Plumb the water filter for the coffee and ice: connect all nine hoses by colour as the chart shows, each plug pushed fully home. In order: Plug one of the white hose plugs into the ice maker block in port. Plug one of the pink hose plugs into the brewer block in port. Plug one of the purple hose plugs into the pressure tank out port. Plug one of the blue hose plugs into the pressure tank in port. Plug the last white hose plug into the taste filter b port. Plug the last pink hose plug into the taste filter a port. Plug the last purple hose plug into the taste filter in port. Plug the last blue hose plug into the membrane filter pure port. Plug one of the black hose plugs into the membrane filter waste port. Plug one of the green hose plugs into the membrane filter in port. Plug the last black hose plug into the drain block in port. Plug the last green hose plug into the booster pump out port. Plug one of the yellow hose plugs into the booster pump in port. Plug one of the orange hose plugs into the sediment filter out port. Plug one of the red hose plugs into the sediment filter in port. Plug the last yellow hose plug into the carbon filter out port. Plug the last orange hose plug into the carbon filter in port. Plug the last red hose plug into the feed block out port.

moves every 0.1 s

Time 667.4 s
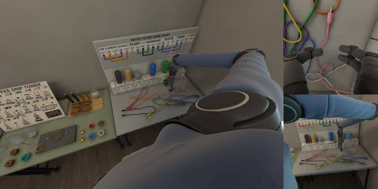C552 R571709434500600501469499595042t500467659i515532660m485532660e639574363 E466552

hold
hold
R506495506500494500500t500505500i500496500m500496500
R512492513500486500500i500495500m500495500
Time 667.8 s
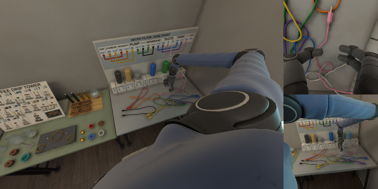C552 R571709434501600500468500595042t500467659i515531660m485531660e639574363 E466552

R513492516500478500500t500505500i500495500
R512495515500472500500t500503500i500495500m500495500
R512498515500469500500t500502500i500496500m500496500e494500506
R512498514500469499500t500502500
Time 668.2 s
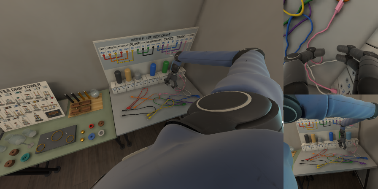C552 R578707443500600500431500572029t500473659i515525660m485525660e638573364 E466552

R512497515500469499500t500500499m500499500
R513498514500468500500t500504498i500496499m500496499
R512498514500468500500t500500499i500499500m500499500
R512498514500468500500t500504499i500496499m500496499
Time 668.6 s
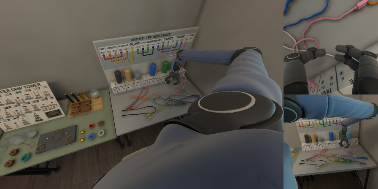C552 R583706450500600500405500531024t500476657i515522659m485522659e636573366 E466552

R512498515500468499500t500500502i500502501m500501501
R511499514501469499500
R510500513501468500500t500499501
R510501511500468500500i500501500
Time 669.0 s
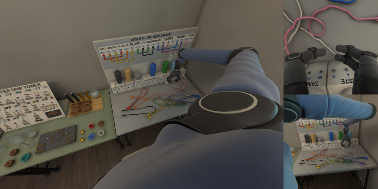C552 R588707456500600500401500488024t500476659i515523660m485522660e634574368 E466552

R508504509500468499500m500501500
R506508507501468499500
R504512504501470500500e490507507
R502514502500472500500e488506508
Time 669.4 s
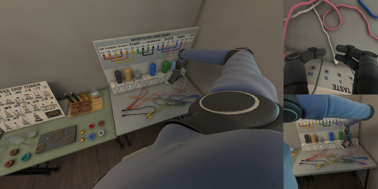C552 R592712460500600500422500438025t500476658i515523660m485523660e631576370 E466552

R500515500500478500500
R500514499501485500500
R500507499501492500500
R500501498
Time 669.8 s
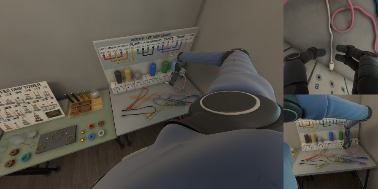C552 R592718461500600500440500420025t500476658i515523660m485523660e629578371 E466552

hold
hold
hold
hold
R500499499
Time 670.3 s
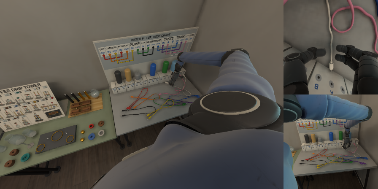C552 R592718461500600500440500420025t500476658i515523660m485523660e629578371 E466552

R500501499
R500503498
R500504498
R500504499
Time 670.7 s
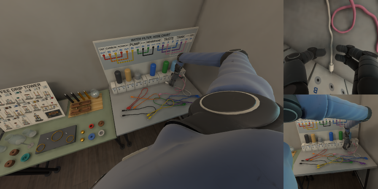C552 R592720461500600500440500420025t500476658i515523660m485523660e628579371 E466552

R500503499
R500503498
R500503498
R500503499
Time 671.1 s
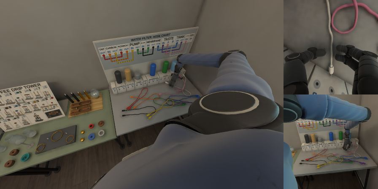C552 R592723461500600500440500420025t500476658i515523660m485523660e627580372 E466552

R499503499
R499503498
R500504498
R500504499
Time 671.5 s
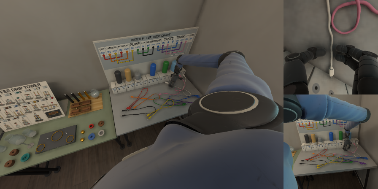C552 R592725461500600500440500420025t500476658i515523660m485523660e627581372 E466552

R499504499
R499503498
R500498499
hold
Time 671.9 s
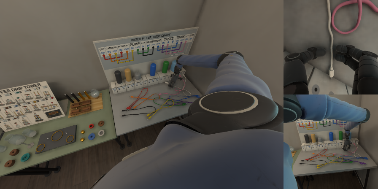C552 R592726461500600500440500420025t500476658i515523660m485523660e626582373 E466552

hold
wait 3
R499498498t500504500i500496500m500496500
Rt500505500
R500499498i500495500m500495500
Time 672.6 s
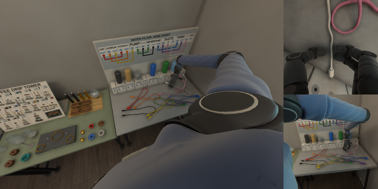C552 R592726461500600500440500420020t500478658i515521660m485521660e626582372 E466552

Rt500503500i500495500m500495500
Rt500503500
R500500499i500496500m500496500
Rt500503500i500496500m500496500
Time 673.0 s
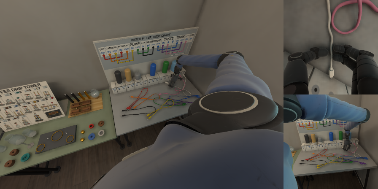C552 R592726461500600500440500420011t500482658i515516660m485516659e626582372 E466552

Rt500503501i500496501m500496501
Rt500504501i500496501m500496501
R500499498t500504500i500496500m500496500
Rt500504500i500495500m500495500
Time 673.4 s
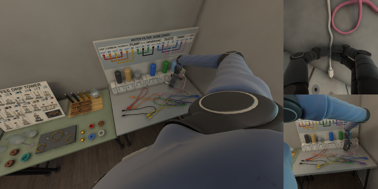C552 R592726461500600500440500420003t500486659i515511660m485512660e626582372 E466552

Rt500504500i500495500m500495500
Rt500504500i500495500m500495500
Rt500500499i500494500m500494500
R499500499i500494499m500494499
